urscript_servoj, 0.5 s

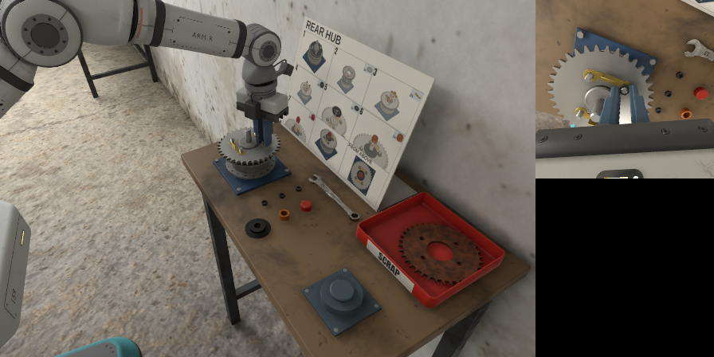R joints -9 50 63 0 67 -24, 735 108 96, -1 0 -100, 54 -84 0, 12. Torso joints 483. Base. Camera 498 -594 605, 25 72 -65, 93 -36 -4
servoj([-0.1590, 0.8731, 1.1031, 0.0004, 1.1728, -0.4163])
rq_move(227)
set_torso([0.483])
set_base([0.000, 0.000, 0.0000])

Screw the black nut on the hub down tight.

servoj([-0.1567, 0.8741, 1.1010, 0.0026, 1.1669, -0.7469])
rq_move(192)
